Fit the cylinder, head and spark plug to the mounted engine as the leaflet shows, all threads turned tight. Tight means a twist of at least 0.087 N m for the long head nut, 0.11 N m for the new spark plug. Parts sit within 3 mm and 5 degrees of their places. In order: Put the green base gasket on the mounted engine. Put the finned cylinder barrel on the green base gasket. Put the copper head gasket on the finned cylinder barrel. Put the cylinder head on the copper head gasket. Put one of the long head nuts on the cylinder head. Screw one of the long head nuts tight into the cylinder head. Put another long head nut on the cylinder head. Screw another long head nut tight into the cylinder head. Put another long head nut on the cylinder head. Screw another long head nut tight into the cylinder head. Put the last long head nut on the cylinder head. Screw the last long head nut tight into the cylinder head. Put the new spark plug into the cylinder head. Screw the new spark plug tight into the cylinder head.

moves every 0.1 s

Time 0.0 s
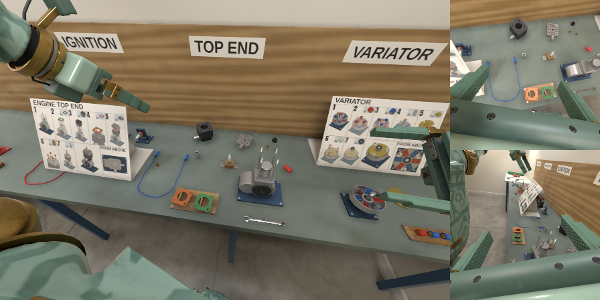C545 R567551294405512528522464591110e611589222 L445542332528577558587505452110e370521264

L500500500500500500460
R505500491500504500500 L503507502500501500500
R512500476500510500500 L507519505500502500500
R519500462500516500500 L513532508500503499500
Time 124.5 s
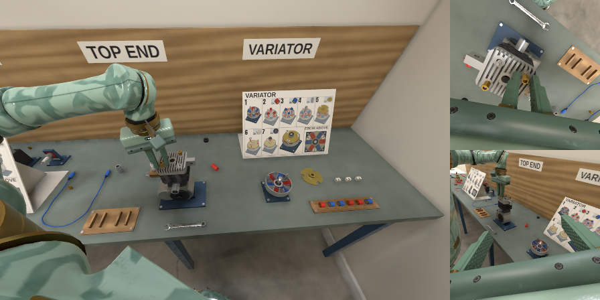C545 R581552268423512563556464575110e605598187 L454586321499600500409499458017e386539302

L500499499500501500483
L500499499500505500500
L500500499500525500500
L500500499500546500500
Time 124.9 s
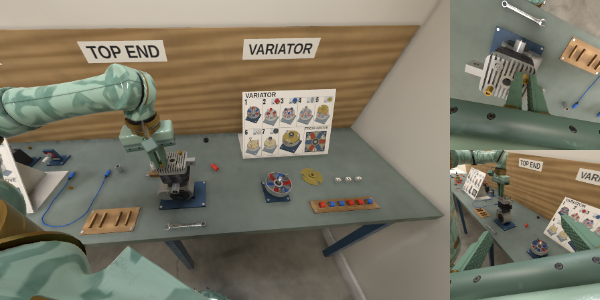C545 R581552268423512563556464575110e605598187 L454586321499600500401499483009e386539302

L500500499500555500500
L500500499500557500500
L500500499499558500500
L500500499499558500500e500499500
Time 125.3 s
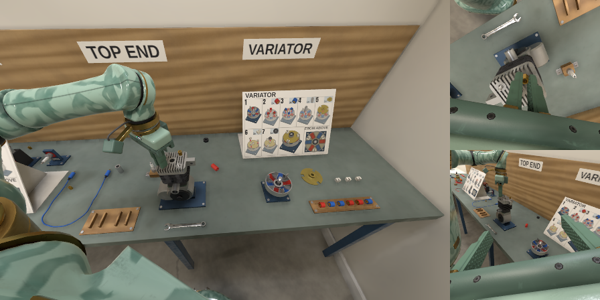C545 R581552268423512563556464575110e605598187 L455586321500600500417500556009e386541302

L499500499500557500500
L499500499500557501500
L499500499500557501500
L499500500500557500500
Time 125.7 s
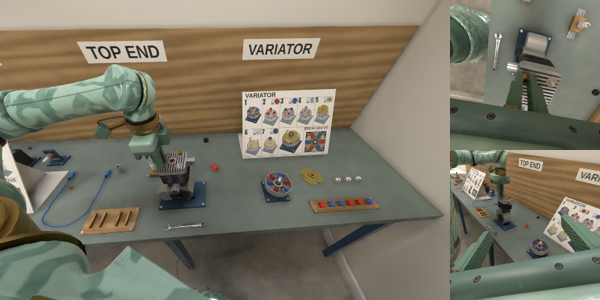C545 R581552268423512563556464575110e605598187 L455586321500600500489500599009e386541302

L499500500500557500500
L499500500500558501500
L499500500500558501500
L499500500500557500500
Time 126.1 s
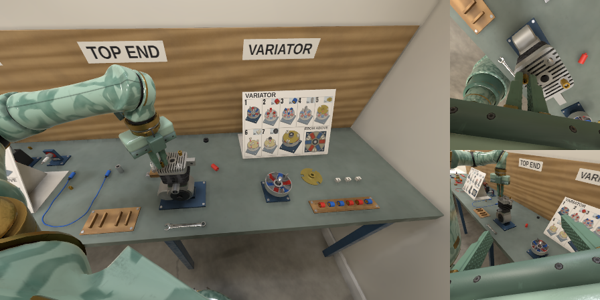C545 R581552268423511563556464575110e605598187 L455586321500600500570500572009e386542302

L499500500500557500500
L499500500500557500500
L500500500500557500500
L500500500500557500500
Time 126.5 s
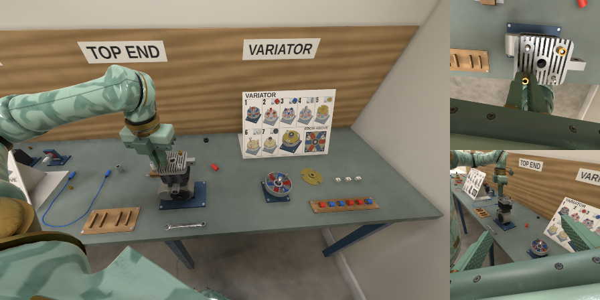C545 R581552268423512563556464575110e605598187 L454586321500600500600500493009e386544302

L500500500500557500500
L500500500500558500500e500500500
L500500500500558500500
L500500500500557500500
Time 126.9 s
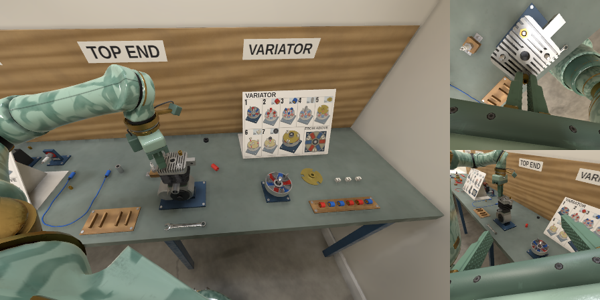C545 R581552268423512563556464575110e605598187 L454586321500600500550500413009e386544302

L500500500500557500500
L500500500500553500500
L500500500500533500500
L500500500500512500500
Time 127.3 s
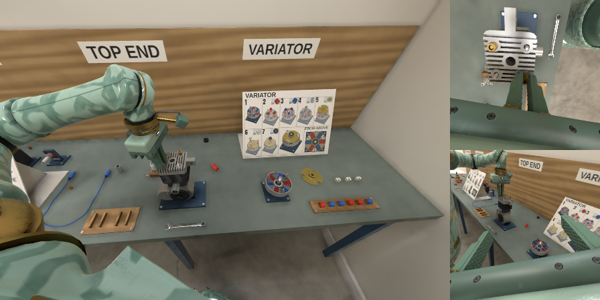C545 R581552268423512563556464575110e605598187 L454586321500600500490500400009e386546302

hold
hold
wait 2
L500500500500499500510
L500500500500494500508
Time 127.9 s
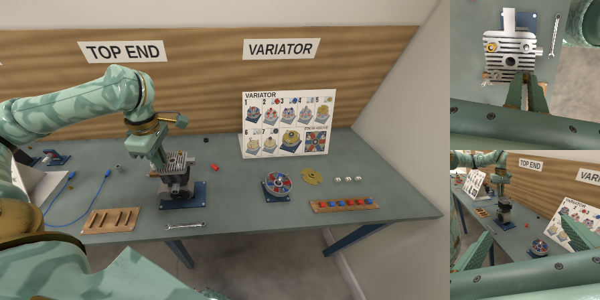C545 R581552268423512563556464575110e605598187 L454586321500600500490500400011e387546302

L500500500500474500500
L500499499500453500500
L500499499500445500500
L500500500500443500500
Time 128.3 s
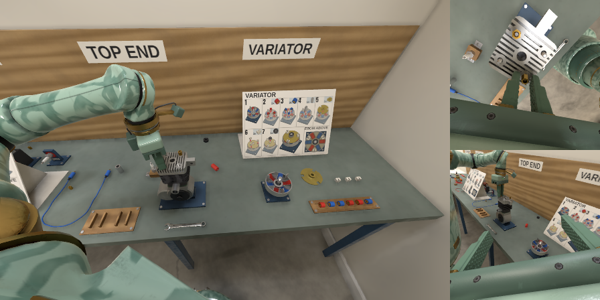C545 R581552268423512563556464575110e605598187 L454586321500600500547500412017e386545302

L500500500500443500500
L500499499500443500500
L500499499500443500500
L500500500500443500500
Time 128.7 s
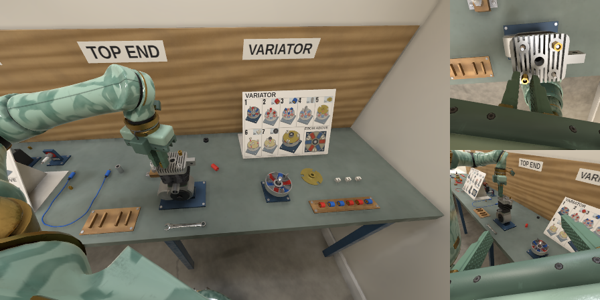C545 R581552268423512563556464575110e605598187 L454586321500600500599500490017e386543302

L500500500500443500500
L500499500501443500500
L500499500501443500500
L500500499500443500500
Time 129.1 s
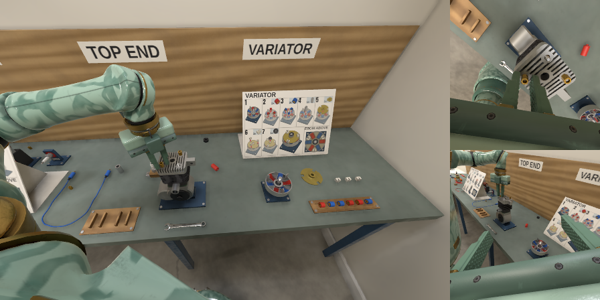C545 R581552268423512563556464575110e605598187 L455586321500600501572500569017e386542302

L500500500500443500500
L500500500500443500500
L500499499500443500500
L499499499500443500500
